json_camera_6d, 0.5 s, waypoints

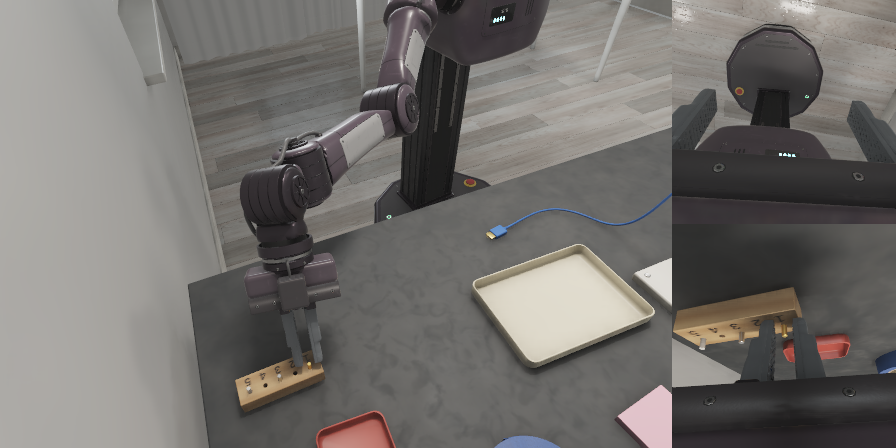R -37 167 530, 17 97 17, 98 -19 8, 14. L 445 -457 713, 8 71 70, -89 36 -27, 110. Camera 525, -8 -71 -70
{"right": {"position": [-0.037, 0.167, 0.530], "rotation": [-0.114, -0.151, 0.982, 0.978, -0.190, 0.084], "gripper": 0.014}, "left": {"position": [0.445, -0.457, 0.713], "rotation": [0.446, 0.605, -0.659, -0.892, 0.365, -0.268], "gripper": 0.110}}

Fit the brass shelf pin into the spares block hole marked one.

{"right": {"position": [-0.041, 0.136, 0.500], "rotation": [-0.114, -0.153, 0.982, 0.978, -0.191, 0.083], "gripper": 0.040}, "left": {"position": [0.445, -0.456, 0.713], "rotation": [0.446, 0.605, -0.660, -0.892, 0.364, -0.269], "gripper": 0.110}}
